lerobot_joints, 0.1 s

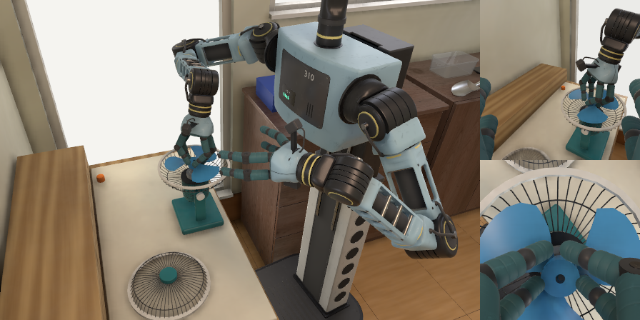R joints 62 51 -70 136 64 -90 124, 378 -109 230, 24 15 -96, 70 -71 7, 5, tips 18 -13 127, 19 8 126, -19 22 131, -19 -22 130. L joints -13 36 30 144 -70 68 -128, 361 157 425, 39 -91 -15, -92 -39 -4, 112, tips 19 66 131, 19 -66 131, -19 -66 131, -19 66 131. Torso joints 765. Base. Camera 692 728 883, -39 -71 -59, -88 47 2
{"right_j1.pos": 62.2, "right_j2.pos": 51.3, "right_j3.pos": -70.0, "right_j4.pos": 136.1, "right_j5.pos": 63.8, "right_j6.pos": -89.5, "right_j7.pos": 124.4, "right_grip.pos": 4, "right_thumb_x.pos": 18.4, "right_thumb_y.pos": -12.9, "right_thumb_z.pos": 127.5, "right_index_x.pos": 18.6, "right_index_y.pos": 7.8, "right_index_z.pos": 126.3, "right_middle_x.pos": -18.6, "right_middle_y.pos": 21.8, "right_middle_z.pos": 130.7, "right_ring_x.pos": -18.6, "right_ring_y.pos": -21.6, "right_ring_z.pos": 130.2, "left_j1.pos": -12.6, "left_j2.pos": 35.8, "left_j3.pos": 30.0, "left_j4.pos": 143.5, "left_j5.pos": -70.5, "left_j6.pos": 68.4, "left_j7.pos": -128.0, "left_grip.pos": 100, "left_thumb_x.pos": 18.6, "left_thumb_y.pos": 66.1, "left_thumb_z.pos": 131.0, "left_index_x.pos": 18.6, "left_index_y.pos": -66.2, "left_index_z.pos": 131.0, "left_middle_x.pos": -18.6, "left_middle_y.pos": -66.2, "left_middle_z.pos": 131.0, "left_ring_x.pos": -18.6, "left_ring_y.pos": 66.2, "left_ring_z.pos": 131.0, "t1.pos": 765.1, "forward.pos": 0.0, "left.pos": 0.0, "turn_left.pos": 0.0}

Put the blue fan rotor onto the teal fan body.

{"right_j1.pos": 61.8, "right_j2.pos": 51.5, "right_j3.pos": -69.7, "right_j4.pos": 135.2, "right_j5.pos": 64.7, "right_j6.pos": -88.7, "right_j7.pos": 123.7, "right_grip.pos": 4, "right_thumb_x.pos": 18.3, "right_thumb_y.pos": -13.7, "right_thumb_z.pos": 128.2, "right_index_x.pos": 18.6, "right_index_y.pos": 7.8, "right_index_z.pos": 126.6, "right_middle_x.pos": -18.6, "right_middle_y.pos": 6.7, "right_middle_z.pos": 125.5, "right_ring_x.pos": -18.6, "right_ring_y.pos": -8.1, "right_ring_z.pos": 126.0, "left_j1.pos": -12.6, "left_j2.pos": 35.7, "left_j3.pos": 30.1, "left_j4.pos": 143.5, "left_j5.pos": -70.4, "left_j6.pos": 68.5, "left_j7.pos": -128.0, "left_grip.pos": 100, "left_thumb_x.pos": 18.6, "left_thumb_y.pos": 66.1, "left_thumb_z.pos": 131.0, "left_index_x.pos": 18.6, "left_index_y.pos": -66.2, "left_index_z.pos": 131.0, "left_middle_x.pos": -18.6, "left_middle_y.pos": -66.2, "left_middle_z.pos": 131.0, "left_ring_x.pos": -18.6, "left_ring_y.pos": 66.2, "left_ring_z.pos": 131.0, "t1.pos": 765.1, "forward.pos": 0.0, "left.pos": 0.1, "turn_left.pos": 0.0}
